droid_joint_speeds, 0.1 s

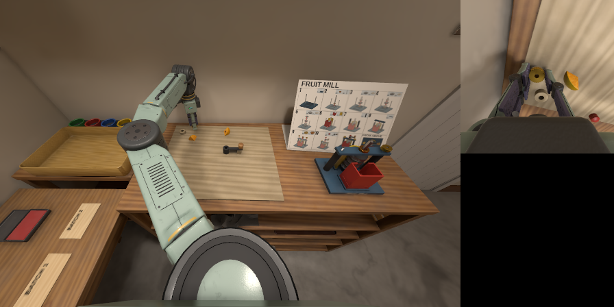R joints -43 95 88 53 -93 -94 62, 872 189 840, 0 0 -100, -95 -30 0, 27. Torso joints 609. Base. Head 0 49. Camera 235 0 1336, 66 0 -75, 0 -100 0

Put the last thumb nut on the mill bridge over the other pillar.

[-0.18, 0.20, -0.01, 0.74, -0.29, 0.00, -0.84, 0.85, -0.021, 0.000, 0.000, 0.00, 0.00, 0.00]
